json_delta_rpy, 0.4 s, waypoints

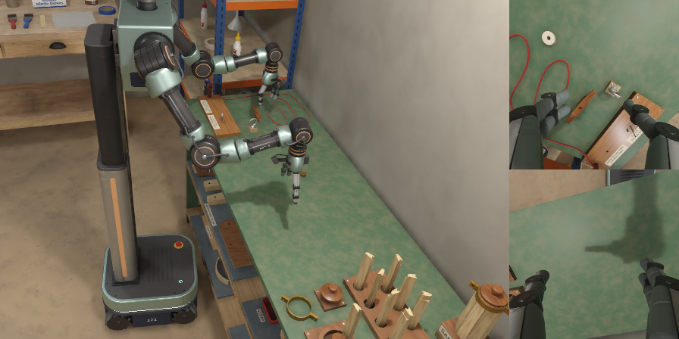R 530 -365 189, 0 0 -100, 0 100 0, 126, tips 0 -75 146, 12 74 147, -12 74 147. L 573 279 162, 0 0 -100, -79 -62 0, 77, tips 0 51 146, 12 -42 147, -12 -42 147. Base. Camera 100 -1554 1246, 19 76 -62, 98 -17 9

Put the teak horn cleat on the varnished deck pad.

{"right": {"position": {"x": 0.0, "y": 0.5, "z": 0.2}, "thumb": {"thumb_x": 0.0, "thumb_y": 0.1, "thumb_z": 0.0}, "index": {"index_x": 0.0, "index_y": -0.1, "index_z": 0.0}, "middle": {"middle_x": 0.0, "middle_y": -0.1, "middle_z": 0.0}}, "left": {"position": {"x": -18.2, "y": 72.6, "z": -52.6}, "rotation": {"roll": 0.0, "pitch": -0.3, "yaw": -28.7}, "grip": 0.39, "thumb": {"thumb_x": 0.0, "thumb_y": -14.2, "thumb_z": 0.0}, "index": {"index_x": 0.0, "index_y": 14.6, "index_z": 0.0}, "middle": {"middle_x": 0.0, "middle_y": 14.6, "middle_z": 0.0}}, "base": {"forward": -0.1, "left": -0.2, "turn_left": 0.0}}
